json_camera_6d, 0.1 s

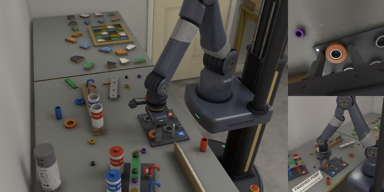R 41 141 1166, -2 82 57, -29 -55 78, 54. Base. Camera 808, 2 -82 -57
{"arm": {"position": [0.041, 0.141, 1.166], "rotation": [-0.958, 0.150, -0.244, -0.286, -0.551, 0.784], "gripper": 0.054}, "base": [0.000, 0.000, 0.000]}

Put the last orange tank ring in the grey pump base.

{"arm": {"position": [0.041, 0.136, 1.162], "rotation": [-0.958, 0.150, -0.244, -0.286, -0.550, 0.784], "gripper": 0.060}, "base": [0.000, 0.000, 0.000]}
